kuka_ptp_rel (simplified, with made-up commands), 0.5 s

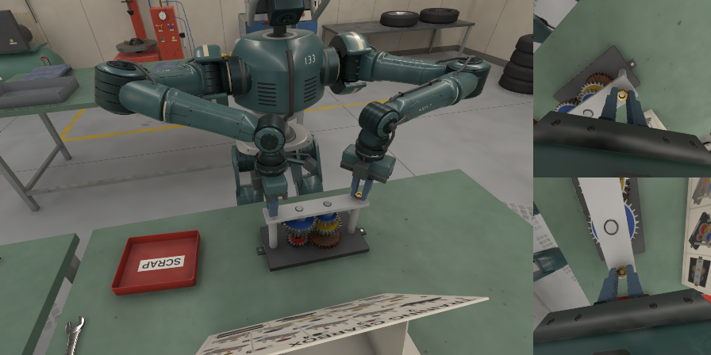R joints 110 34 -114 113 -79 73 -16, 404 -118 964, 0 -1 -100, 100 -1 0, 16. L joints 95 37 -97 112 93 -85 25, 407 113 963, 0 -1 -100, 76 65 -1, 16. Torso joints 399. Base. Camera 873 -216 1443, -77 14 -62, 21 98 -3

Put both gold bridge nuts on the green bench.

R: PTP_REL {A1 -3.06, A2 0.72, A3 3.35, A4 0.11, A5 -2.17, A6 2.68, A7 -57.68}
R: GRIP(9.2)
L: PTP_REL {A1 -0.36, A2 -0.32, A3 0.07, A4 -0.32, A5 -0.37, A6 -0.31, A7 57.43}
L: GRIP(9.2)
SET_torso({t1 2.0})
